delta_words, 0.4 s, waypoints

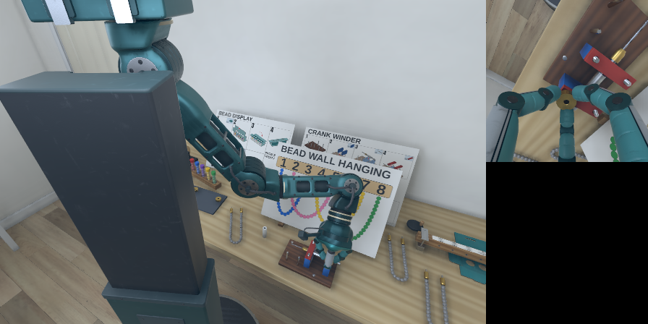R 236 656 445, 0 100 0, 43 0 90, 19, tips 0 -17 152, 14 8 153, -18 10 153. Base. Camera 738, -2 56 83, 100 3 0

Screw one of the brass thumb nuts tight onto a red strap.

R right 1 up 1 near 2 cw 4 close 15t500509496i489493494m511493495 B500500500
